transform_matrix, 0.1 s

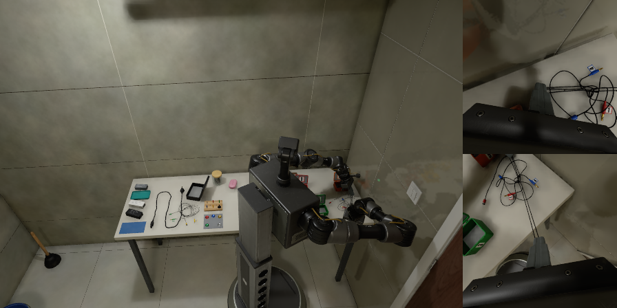R 506 -126 886, 40 25 -88, 54 -84 0, 0. L 742 83 817, 24 -46 -86, -88 -48 0, 0. Base. Camera -630 -816 2318, 35 71 -61, 88 -47 -4
right matrix: 0.743 0.539 0.396 0.506 0.476 -0.842 0.254 -0.126 0.470 0.000 -0.882 0.886; gripper: 0.000
left matrix: 0.410 -0.879 0.244 0.742 -0.752 -0.477 -0.455 0.083 0.517 0.003 -0.856 0.817; gripper: 0.000
base: 0.000 0.000 0.000

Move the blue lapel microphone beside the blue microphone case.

right matrix: 0.743 0.539 0.396 0.505 0.476 -0.842 0.254 -0.126 0.470 0.000 -0.883 0.887
left matrix: 0.409 -0.879 0.244 0.742 -0.752 -0.477 -0.455 0.083 0.516 0.003 -0.856 0.817
